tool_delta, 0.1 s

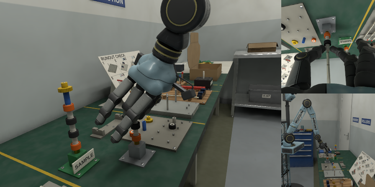R -26 187 457, -43 86 27, -63 -6 -78, 12, tips 0 -20 176, 30 95 176, 0 15 178, -30 95 177. Camera 1079, -2 27 96, 100 7 0

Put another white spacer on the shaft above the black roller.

R503500483501505503505t500496500i500501499m500503500r500502499
